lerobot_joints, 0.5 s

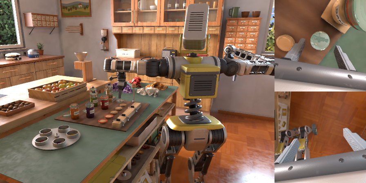R joints 8 87 11 128 -80 107 -140, 295 -360 228, 0 0 -100, 0 -100 0, 110. L joints 87 55 -103 76 86 -77 107, 504 394 64, 1 10 -99, 100 -9 0, 73. Torso joints 406. Base. Camera -1090 438 555, 95 -11 -28, -11 -99 1
{"right_j1.pos": 8.1, "right_j2.pos": 86.7, "right_j3.pos": 11.1, "right_j4.pos": 128.3, "right_j5.pos": -80.5, "right_j6.pos": 107.0, "right_j7.pos": -140.4, "right_grip.pos": 100, "left_j1.pos": 87.0, "left_j2.pos": 55.1, "left_j3.pos": -102.5, "left_j4.pos": 76.5, "left_j5.pos": 86.0, "left_j6.pos": -76.8, "left_j7.pos": 107.4, "left_grip.pos": 67, "t1.pos": 405.6, "forward.pos": 0.0, "left.pos": 0.0, "turn_left.pos": 0.0}

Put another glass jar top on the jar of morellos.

{"right_j1.pos": 8.0, "right_j2.pos": 86.8, "right_j3.pos": 10.9, "right_j4.pos": 128.3, "right_j5.pos": -80.5, "right_j6.pos": 106.8, "right_j7.pos": -140.4, "right_grip.pos": 100, "left_j1.pos": 85.8, "left_j2.pos": 54.3, "left_j3.pos": -103.9, "left_j4.pos": 75.4, "left_j5.pos": 86.0, "left_j6.pos": -74.1, "left_j7.pos": 107.0, "left_grip.pos": 67, "t1.pos": 406.4, "forward.pos": -0.1, "left.pos": 0.0, "turn_left.pos": 0.0}
